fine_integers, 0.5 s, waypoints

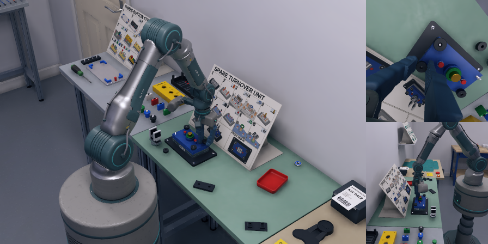R 519 9 926, 0 0 -100, -16 99 0, 23. Base. Camera -745 -1081 2218, 59 56 -58, 68 -74 -2
51937,855,92606,-2510,31305,42,2335,0,0,0

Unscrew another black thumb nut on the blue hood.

51141,14,92698,-19741,24503,60,0,-1,-9,1
